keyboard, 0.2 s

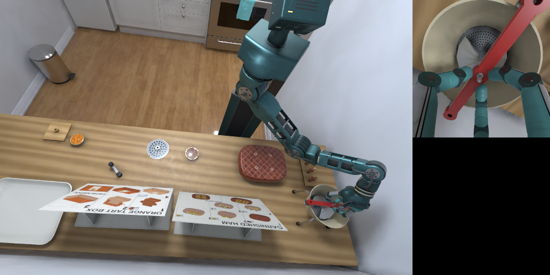R 666 805 120, 0 100 -4, 4 4 100, 23, tips 0 -23 152, 17 10 150, -14 8 151. Base. Camera 980, 10 88 46, 99 -11 0

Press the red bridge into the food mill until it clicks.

> f7 w1 x15 index -1 0 0
